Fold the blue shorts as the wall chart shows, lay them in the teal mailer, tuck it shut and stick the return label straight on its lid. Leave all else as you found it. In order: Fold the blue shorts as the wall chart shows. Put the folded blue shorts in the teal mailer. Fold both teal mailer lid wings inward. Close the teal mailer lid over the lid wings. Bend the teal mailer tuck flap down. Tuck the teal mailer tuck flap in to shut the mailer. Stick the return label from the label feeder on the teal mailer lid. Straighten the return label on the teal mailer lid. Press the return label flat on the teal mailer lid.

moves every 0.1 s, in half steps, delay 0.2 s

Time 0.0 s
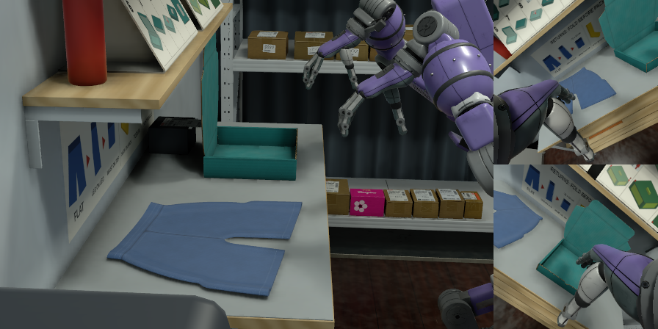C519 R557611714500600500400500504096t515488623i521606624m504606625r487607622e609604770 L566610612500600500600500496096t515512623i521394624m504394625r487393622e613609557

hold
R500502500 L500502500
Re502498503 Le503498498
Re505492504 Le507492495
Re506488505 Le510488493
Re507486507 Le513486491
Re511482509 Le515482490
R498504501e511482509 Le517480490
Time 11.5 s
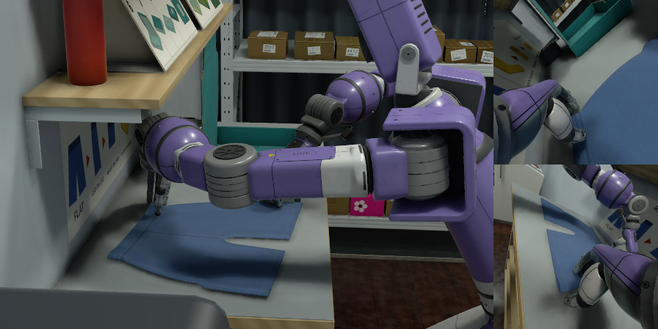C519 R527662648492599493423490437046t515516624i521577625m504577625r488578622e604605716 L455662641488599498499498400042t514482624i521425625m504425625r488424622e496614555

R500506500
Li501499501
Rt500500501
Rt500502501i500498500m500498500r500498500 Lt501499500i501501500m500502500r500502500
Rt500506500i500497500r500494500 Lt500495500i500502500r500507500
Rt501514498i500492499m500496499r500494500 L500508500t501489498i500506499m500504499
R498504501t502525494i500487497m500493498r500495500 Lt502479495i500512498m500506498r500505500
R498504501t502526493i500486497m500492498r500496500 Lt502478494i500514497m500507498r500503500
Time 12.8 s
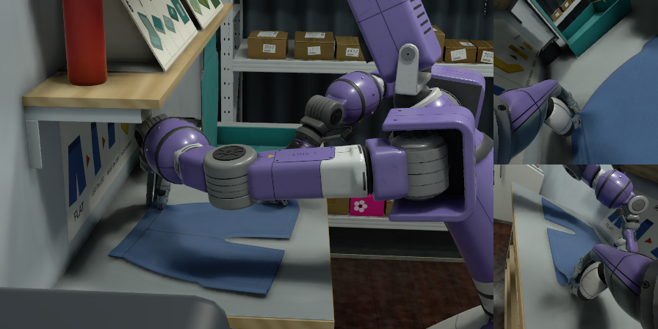C519 R527663648492599493423490437011t516538621i521562624m504566624r488565622e604605716 L455663641488599498499497400003t517456619i521440623m504436623r488435622e496614555

R500506500t499495502 L499506498t499506503
R500506500t499495502r500498500 Lt499506503i500497502
Rt499494502 Lt499506502m500500501
Rt500493502i500502501r500502500 Lt499508502i500496502m500499501r500498500
R500504500t500490502i500504501m500503501r500506500 Lt500510502i500493502m500496501r500494500
Rt499488502i500505501m500504501r500509500 Lt500511502i500491501m500495500r500492500
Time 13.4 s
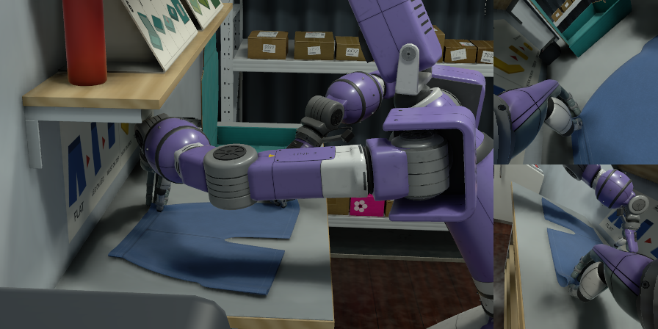C519 R527663648492599493423489437014t515536622i521564624m504565625r488560622e604605716 L455663641488599498499498400009t515462622i521441624m504437625r488440622e496614555

Rt499488502i500504500 Lt500511502i500491501
Rt499487502m500502500 Lt500511502i500491502
Rt500487502 Lt500511502i500492502
Rt500486502 L499506498t500510501
Rt500492502i500499500m500498500r500499500 Lt500504501i501496501m500502500r500501500
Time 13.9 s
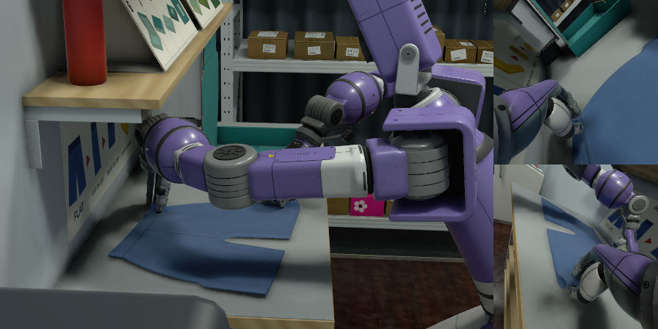C519 R526662648492599493423489437023t515531623i521569625m504569625r488570622e603605716 L455662641488599498499498400023t515471624i521435625m504432625r488432622e496614555

Rt500500501i500498500r500494500
Rt500507499i500495499m500497499 Lt500500501
R501506502t501512497i500492498m500496498
Rt501513496i500493498r500498500 Lt500497500i500501501m500502500r500502500
R498502501t501512496i500494498m500496499r500498500 Lt501493499i500502500r500506500
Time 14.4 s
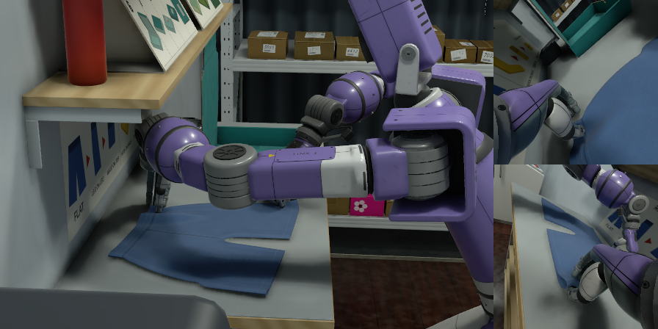C519 R527662648492599494423490437020t515531623i521565625m504567625r488564622e604605716 L455662641488599498499497400026t515475625i521433625m504433625r488432622e496614555

R498500501t500505499i500497500 Lt501484496i499507498m500504499r500506500
R498504501t500500501r500498500 L500506500t500498500i500501500m500501500r499500500
Rt500496502i500500501m500500501r500498500 Lm500499500r500497500
R500506500t500495502i500501501m500500501r500497500 Lt500508502
Rt499495502i500502501 L500506500t500507501
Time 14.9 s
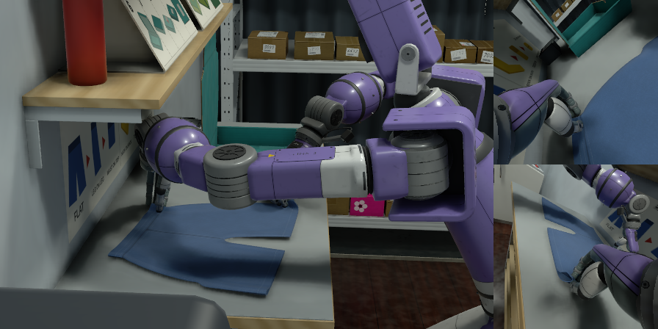C519 R526663648492599493423489437003t516542621i521559624m504562623r488562622e604606716 L455662641488599498499497400014t515466623i521437625m504436625r487436622e496614555

Rt499495502i500503501 Lt500507501i500497501
Rt499494502m500501501 L499508498t500502500i500499500m500502500r500502500
Rt499493502i500503501r500501500 Lt501496499i500501500m500501500r500506500
R501504502t499491502m500500501r500503500 Lt501489498i500505499m500502500
Rt500496502m500501501r500499500 L499506498t502478493i500511497m500504498
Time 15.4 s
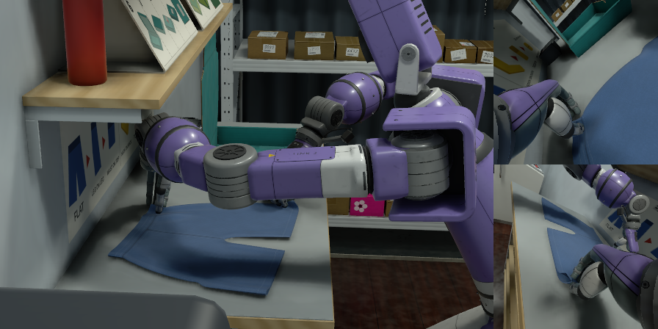C519 R526663648492599493423489437005t516540622i521560624m504562624r488559622e604606716 L455662641488599498499497400019t515470624i521437625m504436625r488436622e496614555

R498506501t500501500i500499500m499500500 Lt504470487i499517494m500508497
Rt501506499i500496499m500499500r500498500 Lt503479490r500502500
R500506500t500505499 Lt502490496i499508498m500503500
R500504500t500503500i500498500 L498506501t501496499i500504499m500500501r500502500
Rt500499501r500499500 Lt501499500i500503500r500502500
